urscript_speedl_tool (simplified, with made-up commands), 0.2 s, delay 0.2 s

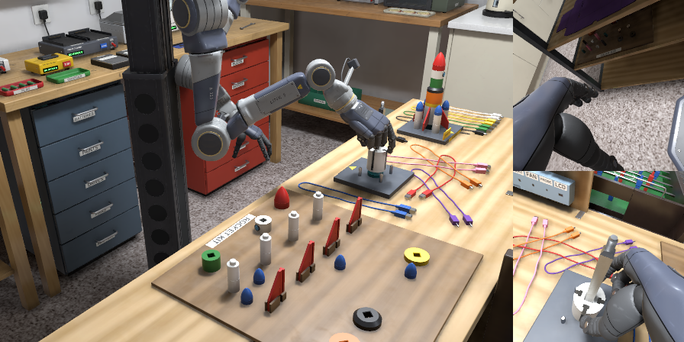R 293 527 1174, 25 92 31, 78 -1 -62, 35, tips 15 12 124, 15 81 126, 6 44 64, -10 42 57, -22 41 52. L -27 777 1650, 0 100 0, -99 0 13, 96, tips 15 12 123, 21 -106 124, 4 -106 125, -13 -107 122, -28 -104 102. Base. Camera 1428, -1 45 89, 100 1 0

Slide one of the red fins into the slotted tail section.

right: speedl(in_tool([-0.109, -0.002, -0.162, 0.00, 0.00, 0.00]), a=5)
right: rq_move(155)
right: set_thumb([0.000, 0.000, 0.000])
right: set_index([0.000, 0.000, 0.000])
right: set_middle([0.000, 0.002, 0.009])
right: set_ring([0.000, 0.000, 0.000])
right: set_little([0.002, -0.002, 0.011])
left: speedl(in_tool([0.000, 0.000, 0.000, 0.00, 0.00, 0.00]), a=5)
left: rq_move(0)
left: set_thumb([0.000, 0.000, 0.000])
left: set_index([0.000, 0.000, 0.000])
left: set_middle([0.000, 0.000, 0.000])
left: set_ring([0.000, 0.000, 0.000])
left: set_little([0.000, 0.000, 0.000])
set_base([0.000, 0.000, 0.00])
